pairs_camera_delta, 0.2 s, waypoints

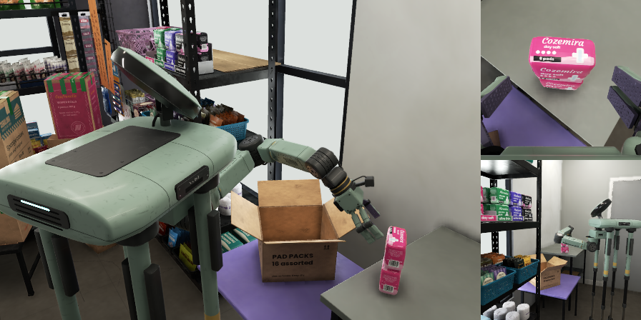R 390 192 1125, 66 75 6, -32 35 -88, 120. Base. Camera 1641, -2 -92 -40

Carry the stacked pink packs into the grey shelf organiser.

position x=+0 y=+30 z=+14 rotation rx=-0.5 ry=+6.7 rz=-4.1 | base forward=+0 left=+0 turn_left=+0.0
